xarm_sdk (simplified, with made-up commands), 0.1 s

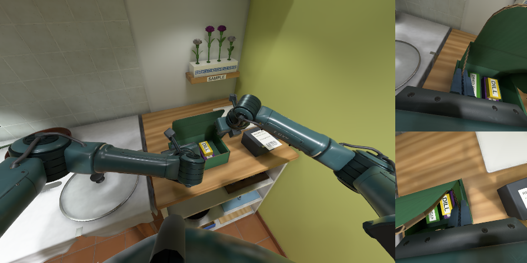R 549 -175 138, 49 11 -86, 19 -98 -2, 2. L 494 19 139, 84 21 -51, 25 -97 2, 2. Base. Head -8 42. Camera 111 -11 550, 74 -10 -66, -14 -99 0
right.set_servo_cartesian([548.8, -175.0, 138.3, -178.7, -30.1, 10.0])
right.set_gripper_position(19)
left.set_servo_cartesian([493.9, 18.6, 138.6, 177.3, -59.6, 17.1])
left.set_gripper_position(15)
base.move(0.0, 0.0, 0.0)
head.move(-7.9, 41.6)

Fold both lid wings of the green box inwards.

right.set_servo_cartesian([542.6, -180.0, 125.5, -178.9, -34.1, 10.8])
right.set_gripper_position(0)
left.set_servo_cartesian([488.0, 19.5, 121.7, 176.5, -64.5, 17.2])
left.set_gripper_position(2)
base.move(0.0, -0.2, 0.0)
